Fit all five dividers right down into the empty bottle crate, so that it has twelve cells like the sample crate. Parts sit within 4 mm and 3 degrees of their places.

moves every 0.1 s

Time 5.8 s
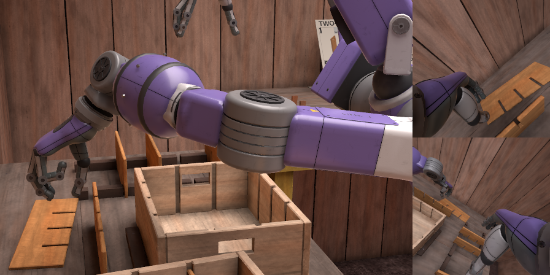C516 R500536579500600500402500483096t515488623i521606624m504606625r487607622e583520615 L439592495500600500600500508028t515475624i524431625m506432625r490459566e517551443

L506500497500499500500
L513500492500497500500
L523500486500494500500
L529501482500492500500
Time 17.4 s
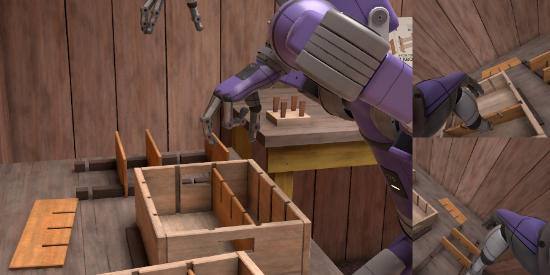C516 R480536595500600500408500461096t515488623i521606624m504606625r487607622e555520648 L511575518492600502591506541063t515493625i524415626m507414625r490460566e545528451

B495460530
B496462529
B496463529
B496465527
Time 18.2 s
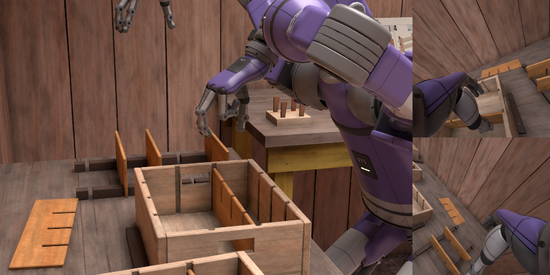C516 R465536604500600500415500447096t515488623i521606624m504606625r487607622e530520667 L507575532492600501584506554063t515493625i524415626m507414625r490460566e551528471

B497480515
B498483513
B498487510
B499491507
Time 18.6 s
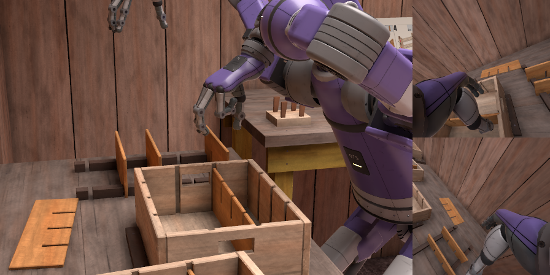C516 R462536605500600500417500445096t515488623i521606624m504606625r487607622e524520671 L506575535492600501582506557063t515493625i524415626m507414625r490460566e552528476

B499495504
hold
hold
hold
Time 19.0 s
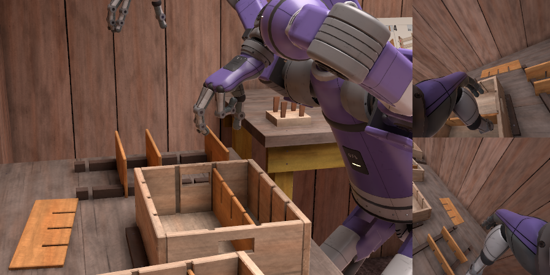C516 R461536605500600500417500444096t515488623i521606624m504606625r487607622e523520672 L506575535492600501582506558063t515493625i524415626m507414625r490460566e552528477

hold
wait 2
Rr500498500
Ri501500500m501500500r500475500
Ri502500500m502500500r501445484
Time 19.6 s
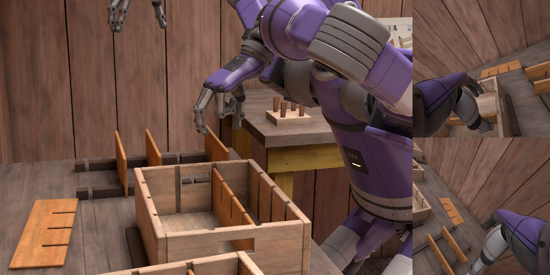C516 R461536605500600500417500444096t515488623i522605624m504606625r487592622e523520672 L506575535492600501582506558063t515493625i524415626m507414625r490460566e552528477

Rr502440459
Ri502500500r503460446
Rr502488463
Rr501498483
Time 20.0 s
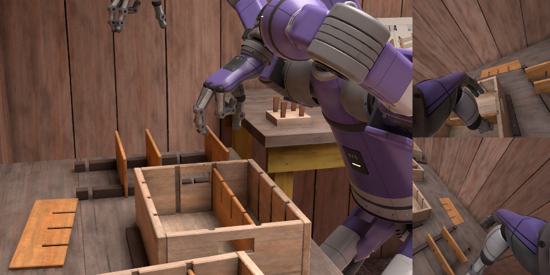C516 R461536605500600500417500444096t515488623i524605624m506606625r490541570e523520672 L506575535492600501582506558063t515493625i524415626m507414625r490460566e552528477

Rr500500495
hold
R500501501
R499502505499501500500
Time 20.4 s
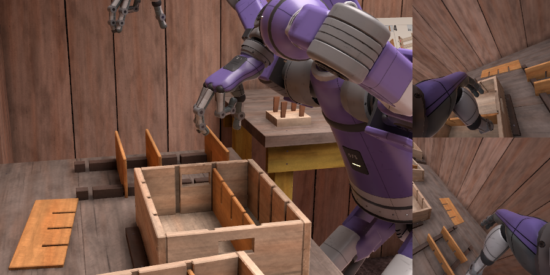C516 R461536606500600500417500444096t515488623i524605624m506606625r490540567e523520672 L506575535492600501582506558063t515493625i524415626m507414625r490460566e552528477

R499503509498502499500
R499505513497504498500
R498508515496504498500
R497511517495504497500e497523512
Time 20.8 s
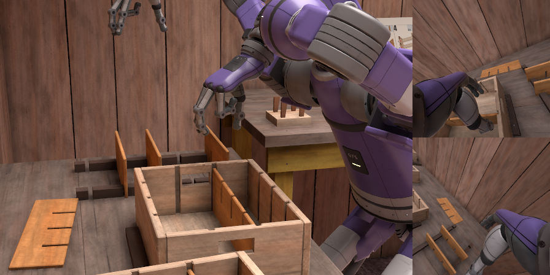C516 R461538611502600495414499448096t515488623i524605624m506606625r490540566e523525675 L506575535492600501582506558063t515493625i524415626m507414625r490460566e552528477

R497513518495504497500e494528512
R497515517494505496500e493530512
R496518513494504496500e491531510
R495520509495503496500e487532507
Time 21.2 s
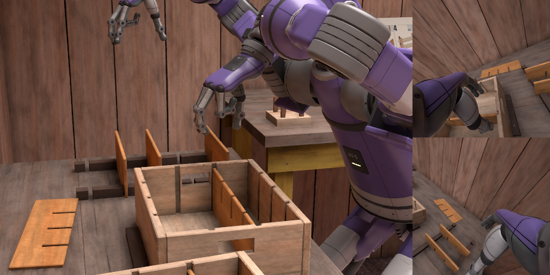C516 R459545617507599485411499454096t515488623i524605624m506606625r490540566e520538680 L506575535492600501582506558063t515493625i524415626m507414625r490460566e552528477

R495521504496502495500e482533503
R495519498496501495500e480531500
R495517492497499496500e476529496
R495514487499498498500e473525492
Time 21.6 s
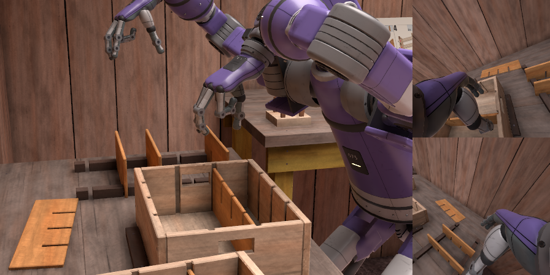C516 R457552616512597480411502454096t515488623i524605624m506606625r490540566e512551681 L506575535492600501582506558063t515493625i524415626m507414625r490460566e552528477

R495511483501498498500e471520489
R496507479502497499500e470514486
R497504476503497501500e471508484
R498500476504497502500
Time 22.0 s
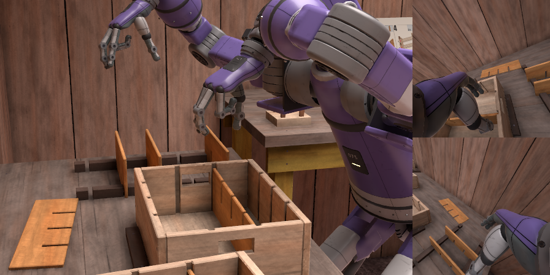C516 R456555607514598483413504451096t515488623i524605624m506606625r490540566e501558675 L506575535492600501582506558063t515493625i524415626m507414625r490460566e552528477

R499496477505498503500
R500493479506498504500e477496480
R500491480506498505500e481490483 Le501498500
R501491483506499505500e488487486
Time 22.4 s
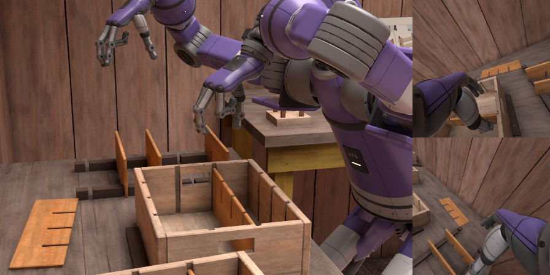C516 R455553598508599492414503448096t515488623i524605624m506606625r490540566e491556667 L506575535492600501581506558063t515493625i524415626m507414625r490460566e552527477

R502490486506500505500e489487487
R502490489505501505500e490489488
R501492491504501505500e493491491
R501494494503500504500e497492495
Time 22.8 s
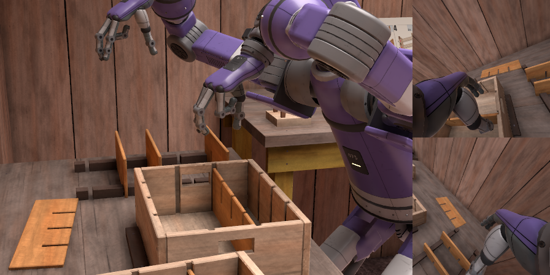C516 R456549594501600499414500449096t515488623i524605624m506606625r490540566e487551662 L506575535492600501582506558063t515493625i524415626m507414625r490460566e552528477

R501495496502500502500
hold
hold
hold
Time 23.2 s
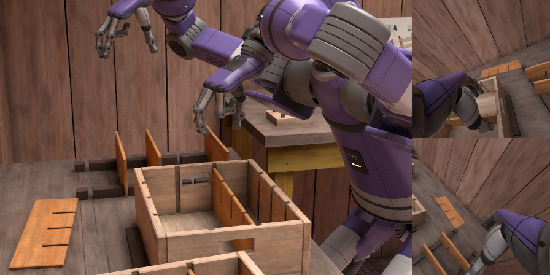C516 R456548593500600500414500450096t515488623i524605624m506606625r490540566e486549661 L506575535492600501582506558063t515493625i524415626m507414625r490460566e552528477

R496504490500501500500 L498493491
R491509478500502500500 L497486479
R486514463500504500500 L502483464
R482518454500505501500 L509484454
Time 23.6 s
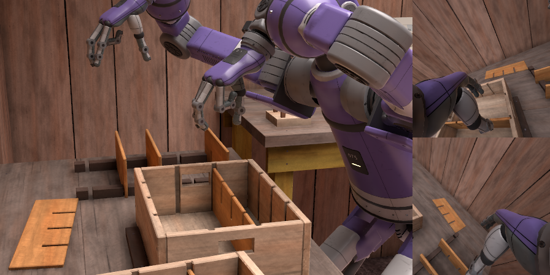C516 R452552583500600500412500453096t515488623i524605624m506606625r490540566e483548656 L507569525492600501582506558063t515493625i524415626m507414625r490460566e559529471

R480520450500505501500 L519489449
R480520451500505500500 L527495450
R480521450500506500500e481494462 L532498451e562519472
R481520450500506501500 L532500452e561520480
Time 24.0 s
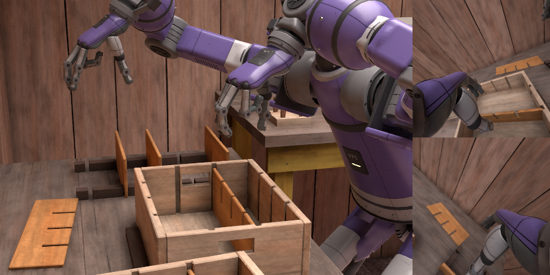C516 R444561562501600501408501460096t515488623i524605624m506606625r490540566e474546641 L518567504492600501582506557063t515493625i524415626m507414625r490460566e581536458

R480520450499506501500 L532500451e564523485
R480520449499505501500 L532500451e563526491
R479521450500505501500 L532500452e564526497
R480520449500506501500 L532500452
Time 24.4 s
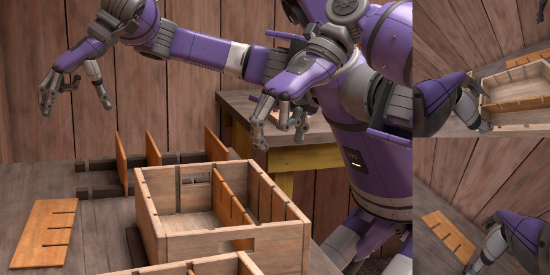C516 R435569541500600501406501467096t515488623i524605624m506606625r490540566e469545622 L531567484492600501582506557063t515493625i524415626m507414625r490460566e608547454

R480520450499506501500 L532500452
R480521450499506501500 L532500451
R480523451499505501500 L532500451
R481527455500505501500 L531500452
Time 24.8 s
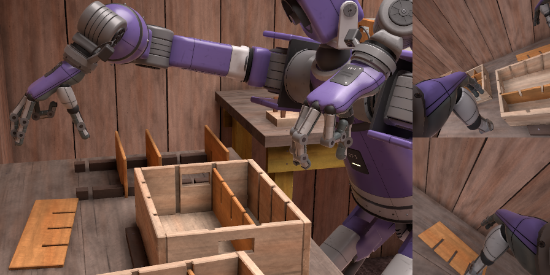C516 R428578520500600500403500475096t515488623i524605624m506606625r490540566e468547601 L545567464492600501582506558063t515493625i524415626m507414625r490460566e631556459

R486539467500506501500 L529500456
R491548480499506501500e501520481 L525500462
R495554492499506501500e499522494 L518500473
R498556498499505500500e498524499 L512500482
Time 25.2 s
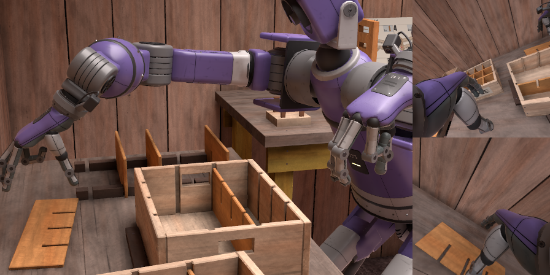C516 R425599513500600500401500483096t515488623i524605624m506606625r490540566e468555590 L554567450492600501582506557063t515493625i524415626m507414625r490460566e642560465

R500552500500504500500 L505500492
R500544501500504500500
R500533500 L500500500
R500522500
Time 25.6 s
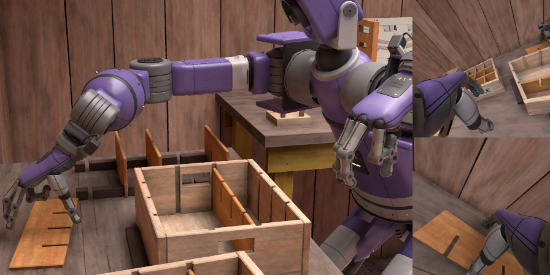C516 R425614513500600500401500487096t515488623i524605624m506606625r490540566e468564590 L555567449492600501582506558063t515493625i524415626m507414625r490460566e643561466

R500511500
hold
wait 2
R500500500
R500501500
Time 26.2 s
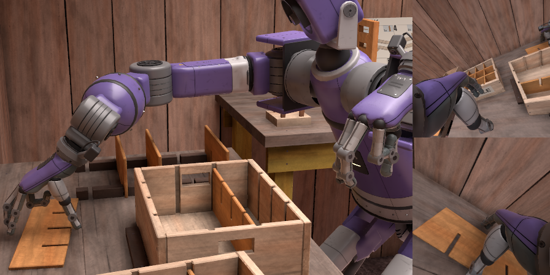C516 R425617513500600500401500487096t515488623i524605624m506606625r490540566e468566590 L555567449492600501582506558063t515493625i524415626m507414625r490460566e642561466

R500503500
R500505500
R500505500
R500504500
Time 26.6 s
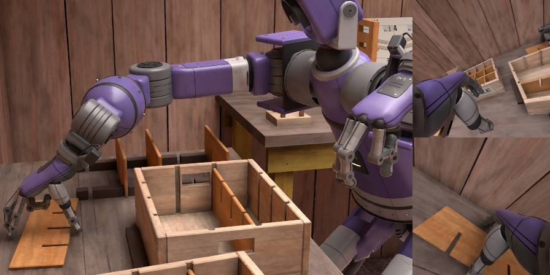C516 R425619513500600500401500487096t515488623i524605624m506606625r490540566e468567590 L555567449492600501582506558063t515493625i524415626m507414625r490460566e642561466

R500504500
R500505500
R500500500
hold
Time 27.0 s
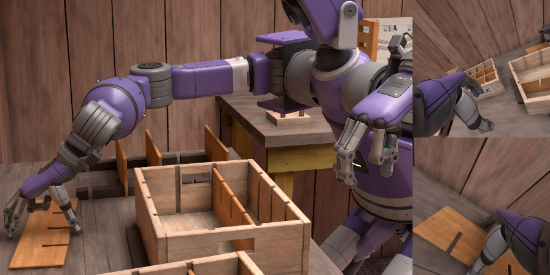C516 R425619513500600500401500487096t515488623i524605624m506606625r490540566e468567590 L555567449492600501582506558063t515493625i524415626m507414625r490460566e642561466

Rm501500500
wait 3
Rt500502501i500495501m500497500
Rt500505501i500492501m500495500
Rt500504501m500495500
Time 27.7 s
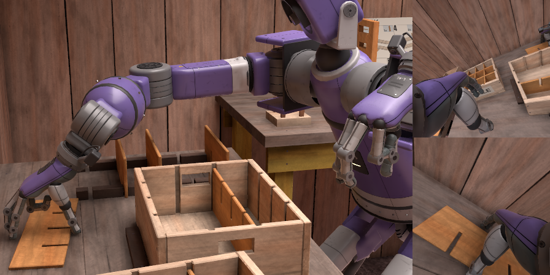C516 R424619513500600500401500487096t515490624i524601625m507604625r490540566e468567590 L555567449492600501582506558063t515493625i524415626m507414625r490460566e642561466

Rt500506501m500494500
Rt500502500m500499500
Rt500507501i500498500m500497500r500500498
Rt500506502i500497501m500498501r500500497
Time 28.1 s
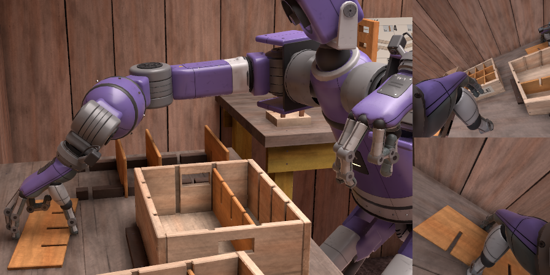C516 R425619513500600500401500487090t515494624i524597625m507600625r490540566e468567590 L555567449492600501582506558063t515493625i524415626m507414625r490460566e642561466

Rt500507501i500496500m500497500
R500500500r500500497
Rr500500497
Ri500496501m500499501
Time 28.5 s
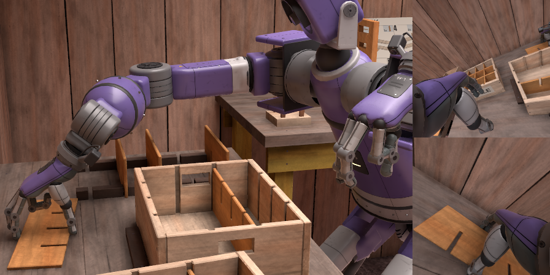C516 R425619513500600500401500487085t515497625i524596625m507598625r490540563e468567590 L555567449492600501582506558063t515493625i524415626m507414625r490460566e642561466

Ri500497501r500501498
Rt500503500
Rt500502500i500498500m500500499r500501500
Rt500503500i499497500
R499501500t500502500i500498500r500500501
R492501501m500501500r500499501
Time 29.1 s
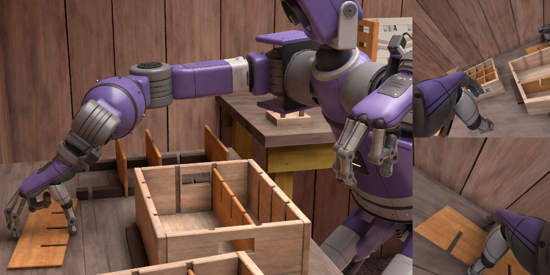C516 R424619513500600500401500487086t515496624i524596625m507597625r490542561e468567590 L555567449492600501582506558063t515493625i524415626m507414625r490460566e642561466

R484501503t500502501r500499502
R483501513500499500500t500502501
R487501524i499500500r500500502
R491501532500499501500
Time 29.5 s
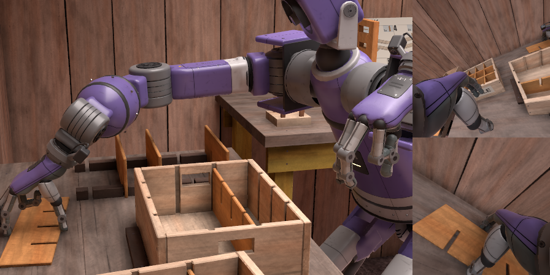C516 R419619516500600500401500487087t516495624i524595625m507598625r490541563e467567593 L555567448492600501582506558063t515493625i524415626m507414625r490460566e642561466

R492501534500498501500
R492500533r500500501
R492500533500499500500i500498500
R493501532500499499500t499503500
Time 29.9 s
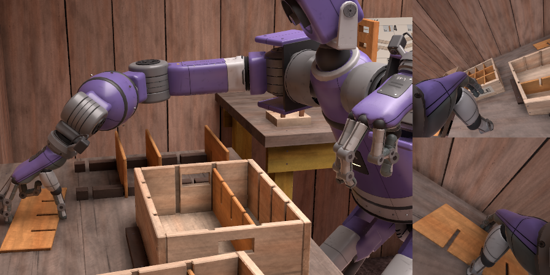C516 R415619530499600500401499485087t516495624i523597625m507598625r490541564e466568607 L555567449492600501582506558063t515493625i524415626m507414625r490460566e643561466

R492501533500499499500r500500499
R492501534500499500500i500498501
R492501534500498500500t499502500
R493501533
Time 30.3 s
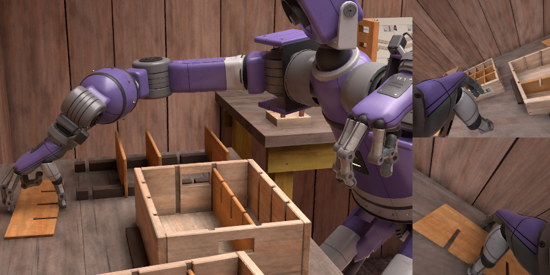C516 R412619544499600500401499483087t515496624i524597625m507598625r490541563e466569620 L555567449492600501582506558063t515493625i524415626m507414625r490460566e643561466

R492501533500499499500t500501500r500500501
R492501533500499499500
R492501534500499500500
R493501533500499500500
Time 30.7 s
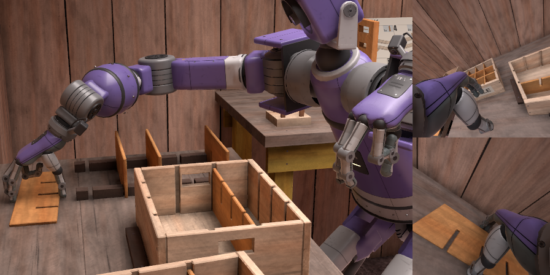C516 R408619559499600500402499481087t515495624i524597625m507598625r490541564e469569632 L555567449492600501582506558063t515493625i524415626m507414625r490460566e643561466

R493501532500499500500
R492501533500498499500r500500501
R492501533
R492501534500499500500
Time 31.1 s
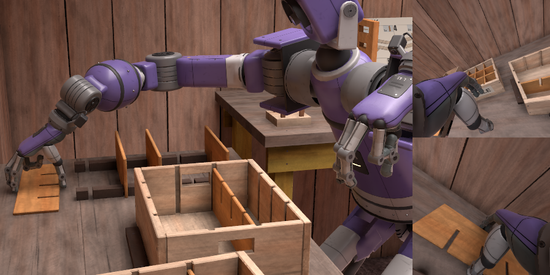C516 R405619573500600500402500479087t515495624i524596625m507599625r490541565e472569641 L555567449492600501582506558063t515493625i524415626m507414625r490460566e643561466

R492501533500499500500
R492501534
R492501533500499500500
R492501533
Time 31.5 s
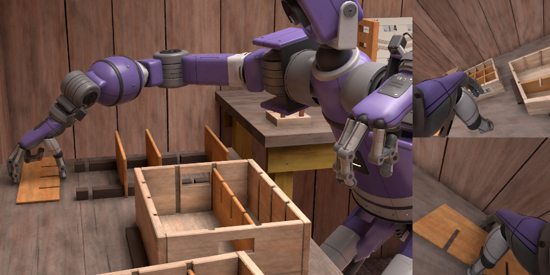C516 R402619587499600500403499477087t515495624i524596625m507599625r490541565e476568649 L555567449492600501582506558063t515493625i524415626m507414625r490460566e643561466

R492501533500499500500
R492501533500499499500
R493501533500498499500
R492501534
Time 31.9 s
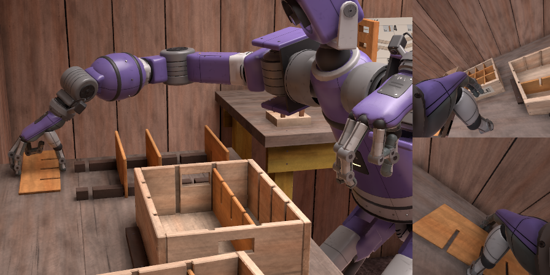C516 R399619599500600500403500476087t515495624i524596625m507599625r490541565e480568655 L555567449492600501582506558063t515493625i524415626m507414625r490460566e643561466

R492501532500499500500i500499500m499500500
R494501526
R496501519
R498501510
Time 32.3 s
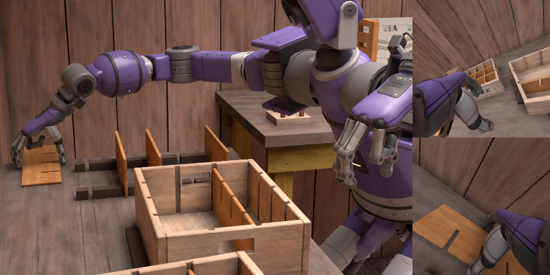C516 R396619611500600499403499474088t515495624i524597625m506599625r490541565e483567659 L555567449492600501582506558063t515493625i524415626m507414625r490460566e642561466

hold
hold
hold
R499501502
R498501506
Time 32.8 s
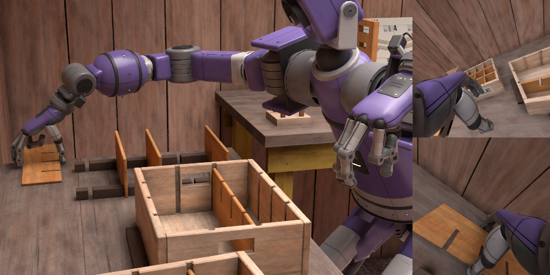C516 R396619613500600499403500474088t515495624i524597625m506599625r490541565e483567659 L555567449492600501582506558063t515493625i524415626m507414625r490460566e642561466

R498501509
R498501509
R498501507
R499501504
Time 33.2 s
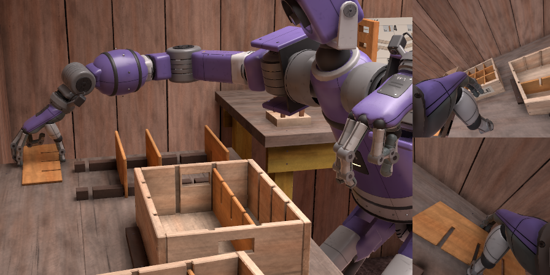C516 R395619616500600499403499474087t515496624i524597625m506599625r490541565e484567660 L555567449492600501582506558063t515493625i524415626m507414625r490460566e642561466

hold
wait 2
R500500500t500500501m500500501
R500498500t500497500i500503500m500503500
R500494500t500493499i500506500m500506500r500500501
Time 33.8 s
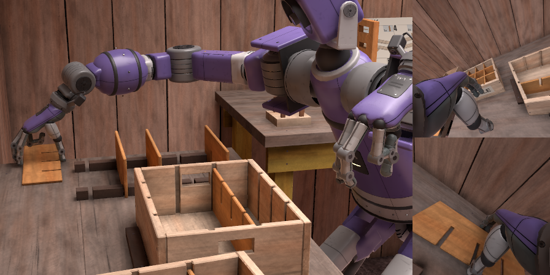C516 R395619616500600500403500474090t515495624i524598625m506600625r490541565e484567660 L555567449492600501582506558063t515493625i524415626m507414625r490460566e642561466

R500490500500499500500t500492498i500508499m500507500
R500488499t500494499i500506499
R500488500
R499492499
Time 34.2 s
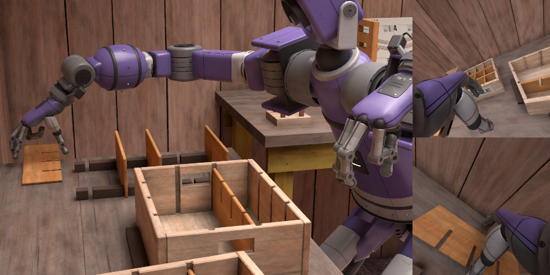C516 R395614616500600500404500473096t515487623i524606624m506606625r490541566e484566660 L555567449492600501582506558063t515493625i524415626m507414625r490460566e642561466

hold
R500500500
hold
R501501499
R501502494
R503504489
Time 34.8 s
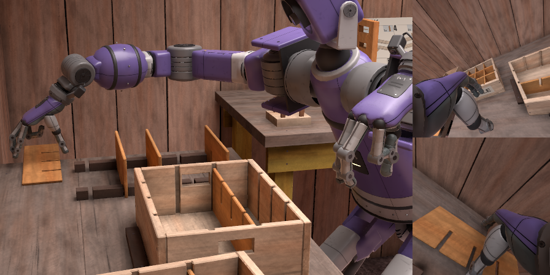C516 R395614615500600500404500473096t515488623i524606624m506606625r490541566e483566660 L555567449492600501582506558063t515493625i524415626m507414625r490460566e642561466

R504506485
R504508485
R503509488
R502510493
